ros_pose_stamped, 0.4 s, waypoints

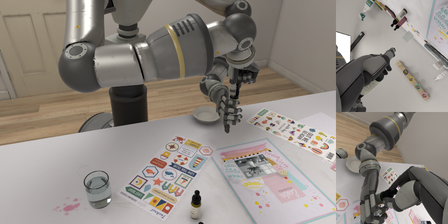R 512 -150 981, 0 0 -100, 9 100 0, 7, tips 13 26 104, 13 53 105, 5 38 53, -8 35 48, -18 35 43. L 554 -156 917, 98 -20 6, 21 98 -5, 0, tips 54 -80 67, 20 -68 88, 4 -71 93, -11 -66 89, -26 -58 77. Camera 635 -760 1293, -40 74 -54, 88 48 0
right_pose: {position: {x: 0.5119, y: -0.1501, z: 0.9807}, orientation: {x: -0.045, y: -0.999, z: 0.002, w: 0.000}}
right_gripper: {position: 0.0073}
right_thumb: {thumb_x: 0.0130, thumb_y: 0.0256, thumb_z: 0.1042}
right_index: {index_x: 0.0127, index_y: 0.0533, index_z: 0.1049}
right_middle: {middle_x: 0.0054, middle_y: 0.0376, middle_z: 0.0527}
right_ring: {ring_x: -0.0083, ring_y: 0.0346, ring_z: 0.0476}
right_little: {little_x: -0.0182, little_y: 0.0347, little_z: 0.0432}
left_pose: {position: {x: 0.5540, y: -0.1561, z: 0.9172}, orientation: {x: 0.053, y: 0.684, z: -0.093, w: 0.722}}
left_gripper: {position: 0.0000}
left_thumb: {thumb_x: 0.0537, thumb_y: -0.0801, thumb_z: 0.0668}
left_index: {index_x: 0.0197, index_y: -0.0676, index_z: 0.0884}
left_middle: {middle_x: 0.0039, middle_y: -0.0706, middle_z: 0.0930}
left_ring: {ring_x: -0.0113, ring_y: -0.0660, ring_z: 0.0885}
left_little: {little_x: -0.0264, little_y: -0.0580, little_z: 0.0767}

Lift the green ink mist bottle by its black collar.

right_pose: {position: {x: 0.5122, y: -0.1508, z: 0.9807}, orientation: {x: -0.045, y: -0.999, z: 0.002, w: 0.001}}
right_gripper: {position: 0.0000}
right_thumb: {thumb_x: 0.0145, thumb_y: 0.0399, thumb_z: 0.1000}
right_index: {index_x: 0.0148, index_y: 0.0396, index_z: 0.1001}
right_ring: {ring_x: -0.0083, ring_y: 0.0347, ring_z: 0.0474}
right_little: {little_x: -0.0177, little_y: 0.0340, little_z: 0.0438}
left_pose: {position: {x: 0.5604, y: -0.1516, z: 0.9170}, orientation: {x: 0.053, y: 0.684, z: -0.093, w: 0.722}}
left_thumb: {thumb_x: 0.0546, thumb_y: -0.0803, thumb_z: 0.0669}
left_index: {index_x: 0.0190, index_y: -0.0675, index_z: 0.0890}
left_middle: {middle_x: 0.0039, middle_y: -0.0710, middle_z: 0.0938}
left_ring: {ring_x: -0.0114, ring_y: -0.0659, ring_z: 0.0885}
left_little: {little_x: -0.0264, little_y: -0.0578, little_z: 0.0766}
